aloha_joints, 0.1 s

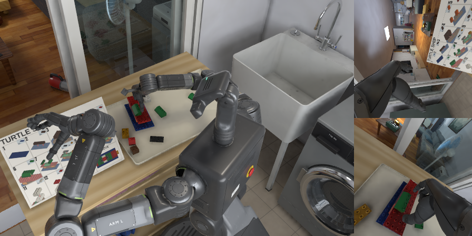R joints 74 34 -66 103 39 -103 81, 540 -168 108, -1 0 -100, 89 -46 -1, 50, tips 15 3 124, 15 91 125, 6 44 66, -10 42 57, -22 41 52. L joints 98 63 -45 126 52 -110 1, 425 372 412, 37 69 -63, -92 36 -15, 96, tips 15 12 123, 21 -106 124, 4 -106 125, -13 -107 122, -28 -104 102. Torso joints 275. Base. Camera -268 670 1201, 40 -57 -72, -80 -60 4
[1.715, 1.101, -0.786, 2.197, 0.912, -1.918, 0.018, 1.00, 0.015, 0.012, 0.123, 0.021, -0.106, 0.124, 0.004, -0.106, 0.125, -0.013, -0.107, 0.122, -0.028, -0.104, 0.102, 1.290, 0.589, -1.157, 1.796, 0.683, -1.802, 1.420, 0.52, 0.015, 0.003, 0.124, 0.015, 0.091, 0.125, 0.006, 0.044, 0.066, -0.010, 0.042, 0.057, -0.022, 0.041, 0.052, 0.275, 0.000, 0.000, 0.000]

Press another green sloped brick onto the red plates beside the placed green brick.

[1.715, 1.101, -0.785, 2.200, 0.912, -1.917, 0.020, 1.00, 0.015, 0.012, 0.123, 0.021, -0.106, 0.124, 0.004, -0.106, 0.125, -0.013, -0.107, 0.122, -0.028, -0.104, 0.102, 1.253, 0.796, -1.100, 1.996, 0.787, -1.673, 1.222, 0.53, 0.015, 0.002, 0.124, 0.015, 0.091, 0.125, 0.006, 0.044, 0.073, -0.010, 0.041, 0.062, -0.022, 0.040, 0.056, 0.275, 0.000, 0.000, 0.000]
